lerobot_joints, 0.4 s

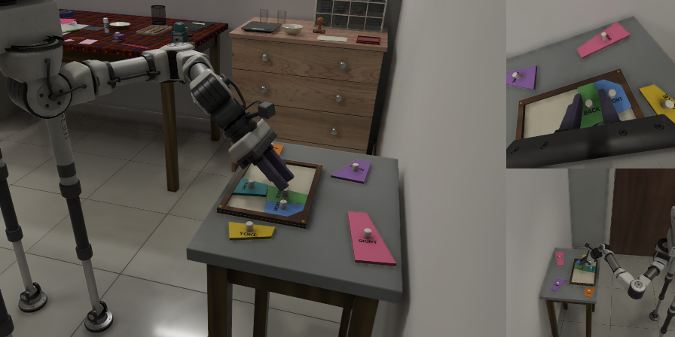R joints -67 91 84 124 125 69 -62, 797 31 814, 72 -2 -70, -2 -100 0, 29. Torso joints 451. Base. Camera 987 -734 1262, -28 83 -48, 94 34 3
{"j1.pos": -67.0, "j2.pos": 90.8, "j3.pos": 84.3, "j4.pos": 124.1, "j5.pos": 125.5, "j6.pos": 69.5, "j7.pos": -61.9, "grip.pos": 26, "t1.pos": 451.2, "forward.pos": 0.0, "left.pos": 0.0, "turn_left.pos": 0.0}

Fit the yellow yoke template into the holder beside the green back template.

{"j1.pos": -53.0, "j2.pos": 93.0, "j3.pos": 84.6, "j4.pos": 127.0, "j5.pos": 129.6, "j6.pos": 88.6, "j7.pos": -85.3, "grip.pos": 26, "t1.pos": 451.1, "forward.pos": 0.1, "left.pos": 0.0, "turn_left.pos": 0.0}
